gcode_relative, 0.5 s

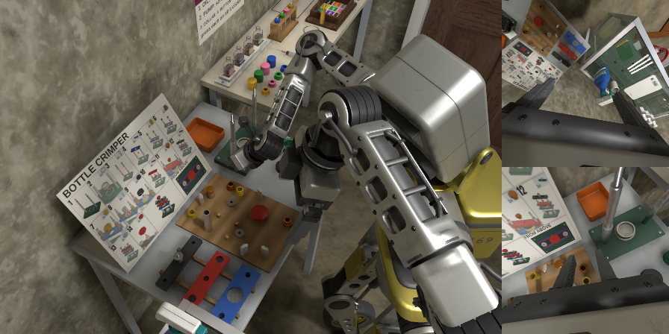R 415 -350 909, 45 -46 -76, -72 -69 0, 37. L 316 119 1349, 29 0 -96, 0 100 -1, 110. Base. Camera 386 533 1953, -1 -63 -78, -100 3 0

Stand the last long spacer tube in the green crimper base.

T1 G91 G1 X31.9 Y122.9 Z0.9
